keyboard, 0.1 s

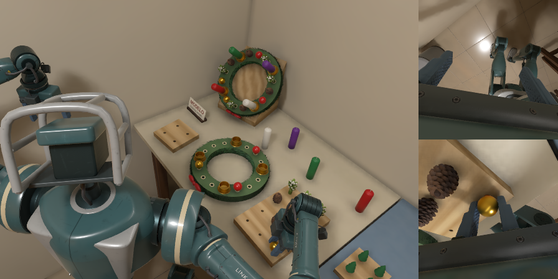R 214 869 459, -25 97 -1, 0 -1 -100, 30. L -488 632 756, 0 100 0, 98 0 -19, 110. Base. Camera 1716, 1 68 73, 100 -2 0

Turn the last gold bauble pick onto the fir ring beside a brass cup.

R> d1 r4 x4
